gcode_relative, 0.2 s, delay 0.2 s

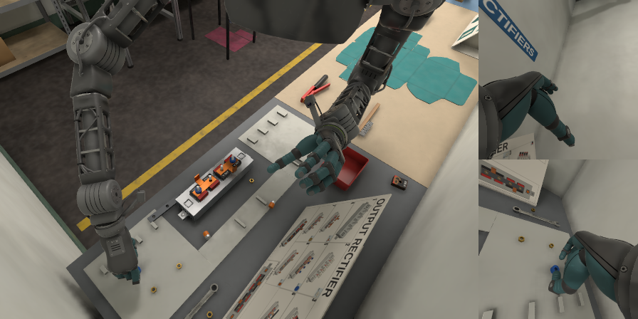R 620 -214 29, 1 0 -100, 80 60 1, 17, tips 17 25 106, 17 69 108, 6 44 74, -10 40 66. L 460 93 395, 77 -61 -15, -50 -44 -75, 96, tips 15 12 123, 21 -106 124, 4 -106 125, -13 -107 122. Base. Camera 745 87 805, -56 -16 -81, -30 95 3

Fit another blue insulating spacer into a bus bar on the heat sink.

T1 G91 G1 X0.5 Y-0.1 Z-4.6 A0.2 B0.1 C0.2 S16.9
